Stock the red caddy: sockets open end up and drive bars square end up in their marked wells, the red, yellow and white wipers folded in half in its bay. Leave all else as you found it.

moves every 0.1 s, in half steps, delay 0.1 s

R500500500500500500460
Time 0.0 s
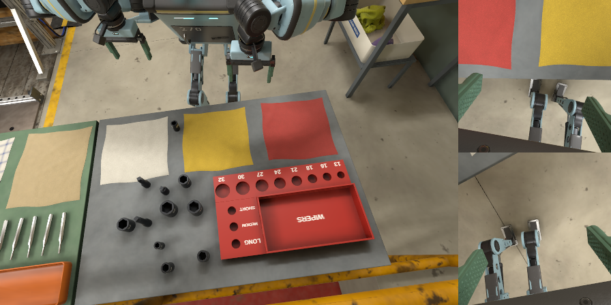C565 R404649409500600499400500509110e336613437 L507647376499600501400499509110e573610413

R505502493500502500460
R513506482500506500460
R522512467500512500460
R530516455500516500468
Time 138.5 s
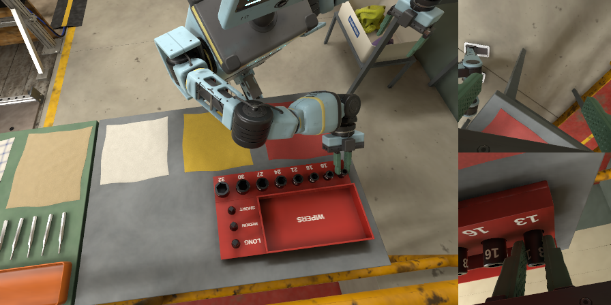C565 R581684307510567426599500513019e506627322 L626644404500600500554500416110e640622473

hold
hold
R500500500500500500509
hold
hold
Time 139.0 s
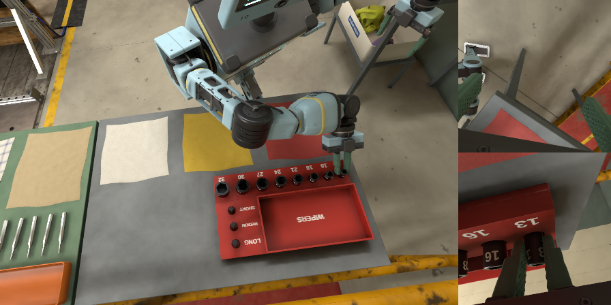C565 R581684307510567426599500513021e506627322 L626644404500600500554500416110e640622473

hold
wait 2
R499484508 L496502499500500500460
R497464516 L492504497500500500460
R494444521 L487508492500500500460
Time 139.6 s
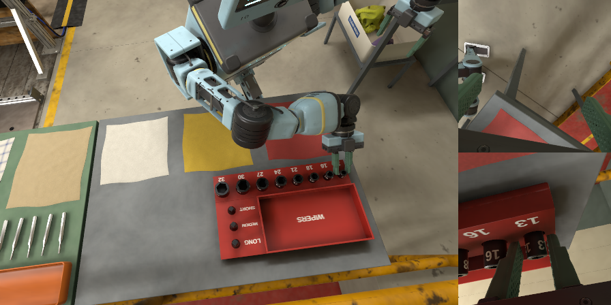C565 R581683307510567426599500513028e506627322 L626644404500600500554500416104e640622473

R490438525500498502500 L482510487500500500460
R483448525501492504500 L477512484500500500461
R476466522503484507500 L475514483500500502500
R479482515504478511500 L478510484
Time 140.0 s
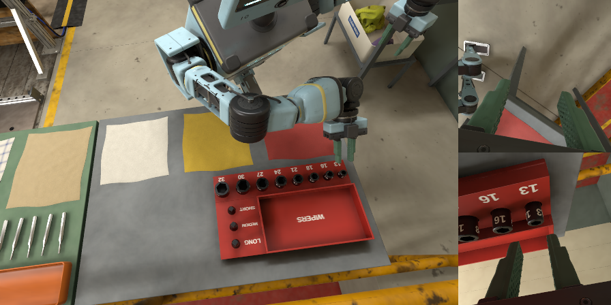C565 R578670313512568427598502518028e502618322 L622647401500600500554500416039e641621469

R486492510506472513500 L484506489
R488498510508470514500 L487506492498500502500
R486498510508470514500e468486486 L488506490
R482496511506470513500 L486506489
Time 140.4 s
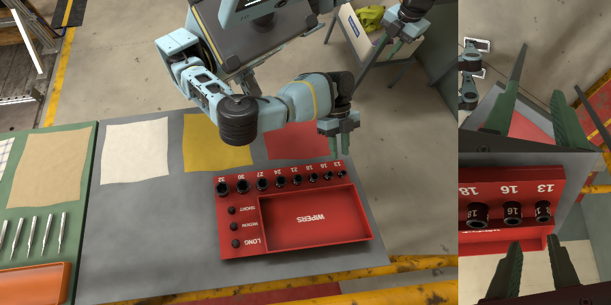C565 R575668316519572433593509536028e497617319 L618648399499600499554500416036e641621468

R477494512506470511500 L484508489
R477496514506470511500 L484508489
R477496514506470513500 L484506489
R477496514508472514500 L486506489
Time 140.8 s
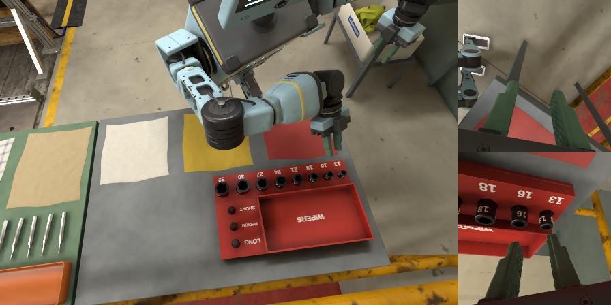C565 R570667318527576441581515557028e489614315 L615650396498600499554500416036e641620465

R476496512508472514500 L486508489500500502500
R475496514506470513500 L484508489
R475496514506470513500 L484506489e499490494
R475496514506470513500 L484506489498500500500
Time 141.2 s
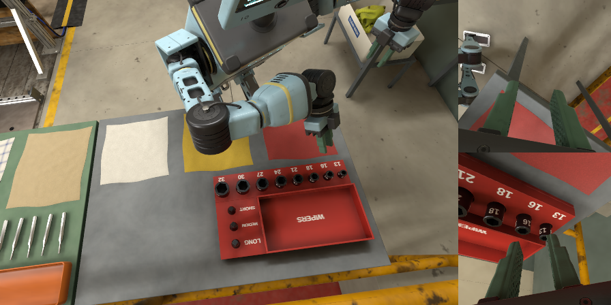C565 R565667322531582452564520574028e481614312 L612652394498600499554500416036e641620462

R475494514506470511500 L484508489
R475496514508470512500e469494494 L484508489
R475496516508470514500e472496495 L486508489500500502500
R475496514506470513500e476500496 L484508489
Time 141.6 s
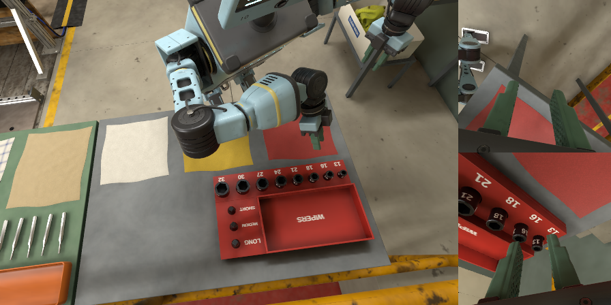C565 R559666325532587463543521588028e473613310 L608653391498600498555500416036e641618460

R476498512506470513500 L484508489
R477498512506470513500 L484508489
R479498513506472513500 L482508489
R479500515508472514500 L482510487500500502500
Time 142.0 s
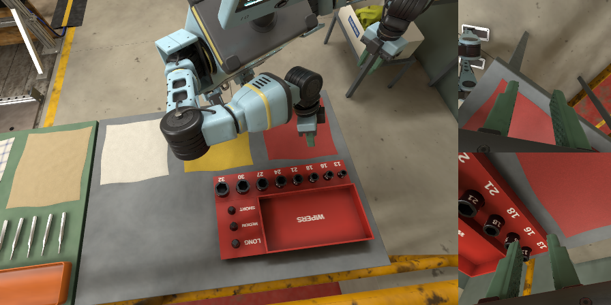C565 R554665328530592474519520596028e468614309 L604655389497600498554500416036e641618456

R475504514508470514500 L480512484
R467512514506470513500 L471518481
R460516517506470513500 L464526475498500502500
R458522519506470511500 L459534470
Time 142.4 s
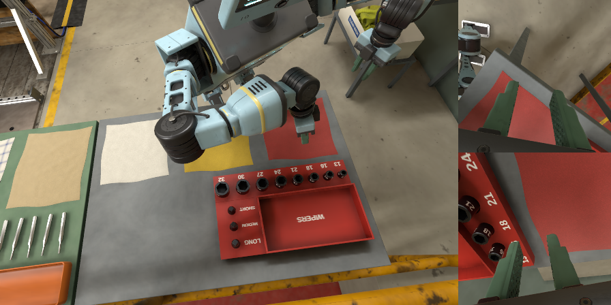C565 R548666331525596485495517599028e465616308 L599658385496600498554500416036e641617451

R462528520506470511500 L455538468e492494452
R464528518508470514500 L447544464
R465528516508472514500e486508498 L446546462
R465528514506472513500e490508498 L447546464498500502500
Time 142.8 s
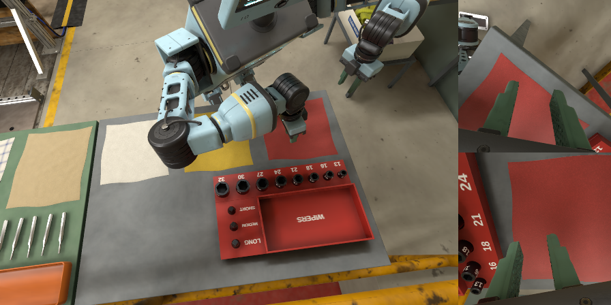C565 R540672335518598495471510595028e460620306 L589666378496600497555500416036e639617440

R467524514504472513500 L449544465
R471522513504476511500 L457538470
R478518510504482509500 L466530476500500502500
R484512507503488507500 L477520484
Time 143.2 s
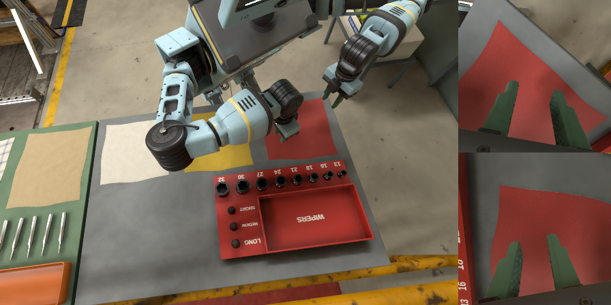C565 R532677338509600501452503587028e458622306 L578676371495600497555500416036e636618426

R489506504501492504500 L484514489
hold
R500502500
L500500500
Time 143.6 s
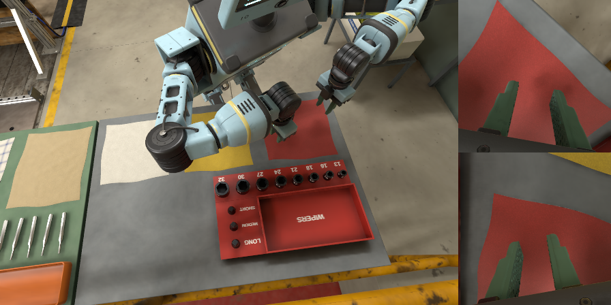C565 R530679339505600503446500584028e457624305 L574679368494600497555500416036e634620422

R500500500
hold
B499503496
B499508489
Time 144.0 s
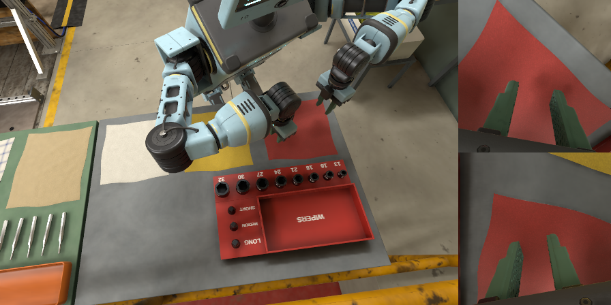C565 R530679339506600503446500584028e457624305 L574679368494600497554500416036e634620422

B499514481
B499519474
B499524468
B498528462
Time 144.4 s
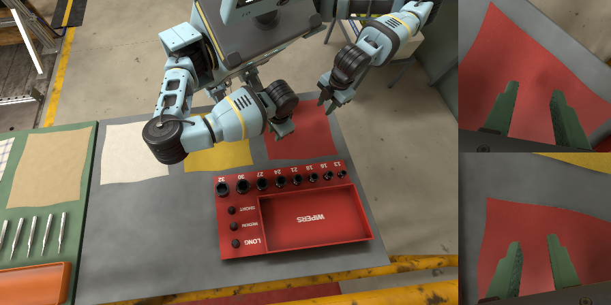C565 R528679342506600503452500587028e455624311 L575679367494600497549500413036e637620418

B498531458
B498533455
B499535453
B499535452
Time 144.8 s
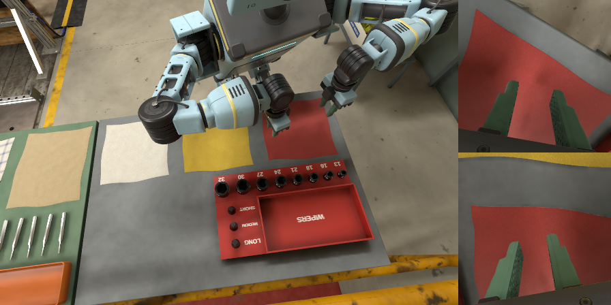C565 R527679346506600502464500593028e450624325 L576679366494600498537500407036e645620408

B499535453
B499533455
B498531458
B498528462
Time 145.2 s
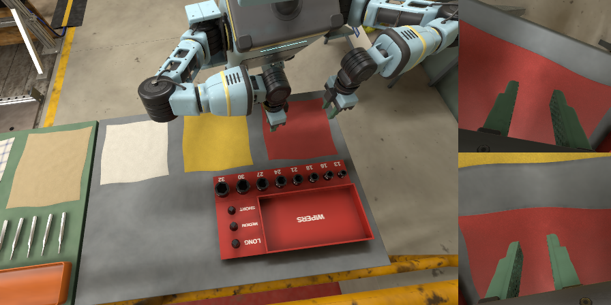C565 R526679351506600501477500597028e446624342 L577679363493600499523500403036e651620395

B499524468
B499519474
B499513481
B499508488
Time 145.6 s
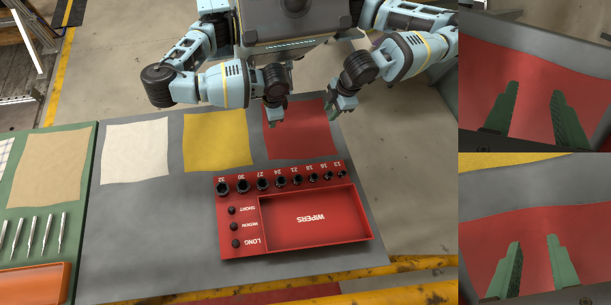C565 R526679355506600501487500599028e446624354 L578679362493600499514500401036e655620386

hold
hold
hold
hold
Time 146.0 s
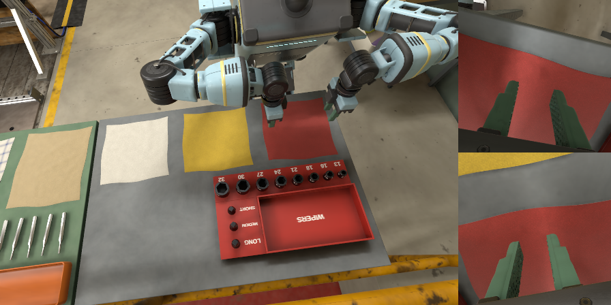C565 R525679355506600501488500599028e445624356 L578679362493600499513500401036e655620384

hold
R500516500500502500508 L500518498500502500500
R498534500500504500500 L501536496500504500500
R498540500500504500500 L501544494500506500500
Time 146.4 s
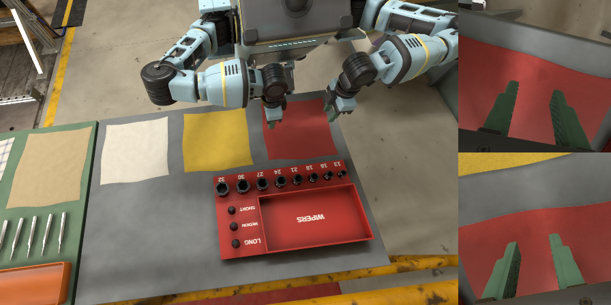C565 R525682355506600500489500599036e445624356 L578682361493600499512500401036e655621383

R500538500500506500500 L501542494500506498500
R500530500 L501532496500504500500
R500520500 L500522498500502500500
R500514500 L502516500
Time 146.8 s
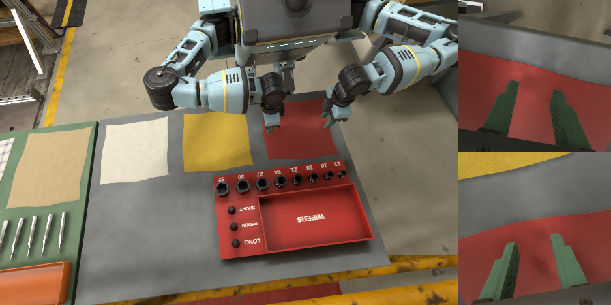C565 R525689355506600500492500600036e445629355 L578690360494600500508500400036e655626382

R500514500 L500512500
R500514500 L500512500
R500514500 L500514498
R500512500 L500514500
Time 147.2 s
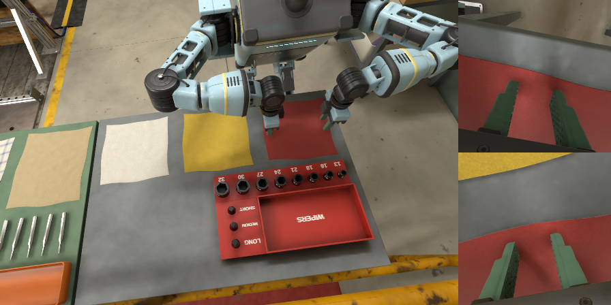C565 R525692355506600500492500600036e446631355 L578693360494600500508500400036e655627381

R500512500 L500512500
R500508500
hold
L500508500
hold
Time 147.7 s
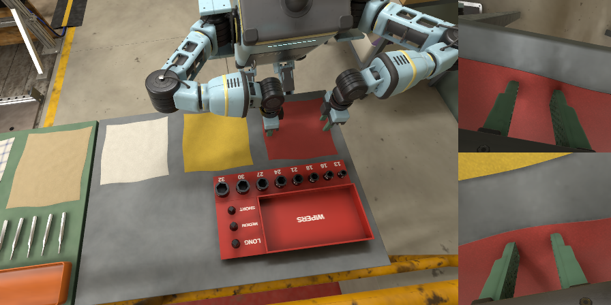C565 R525694355506600500492500600036e446632355 L578694360494600500508500400036e655628381

R500504500500500500490 L500508500500500500490
R500504500502500500490 L500506500500500500490
R500504500502500500490 L500504500498500502490
R500504500500500500490 L500504498498500502490
R500504500500500500490 L500504498500500500490
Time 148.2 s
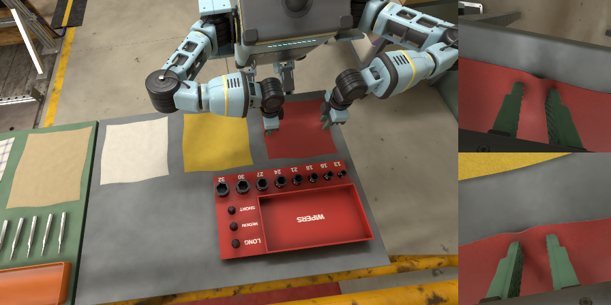C565 R525694355506600500492500600024e446632355 L578694361494600500508500400025e655628381

R498504502502500500491 L500504498500500500491
R498504502502500500493 L502504500500500500492
R498504502502500500494 L502506502500500500495
R498504502500500502495
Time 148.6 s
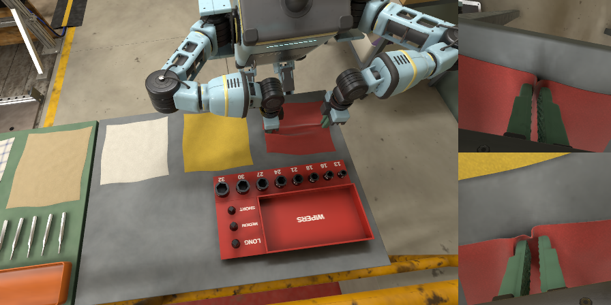C565 R525694355507600500492500600011e446632355 L578694360493600499508500400008e655628381

R498504502500500502495
R498504502502500500495
R498504502502502500495
hold
